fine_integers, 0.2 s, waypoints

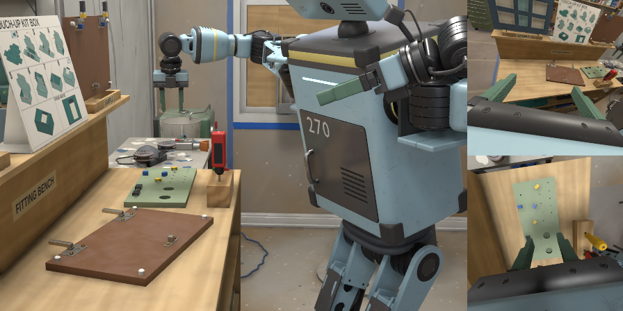R 238 -696 278, -6 -12 -99, -92 39 0, 46. L 329 331 462, 61 -69 -39, -76 -66 -1, 110. Base. Camera 910 1139 600, -43 -87 -24, -90 44 0
23835,-69606,27769,16674,-25209,1083,4571,32944,33097,46169,20885,-9598,13887,11000,0,0,0

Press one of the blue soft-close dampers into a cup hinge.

23876,-69555,27781,16673,-25206,1085,4571,32994,33154,46138,20889,-9592,13880,11000,-711,-3182,138
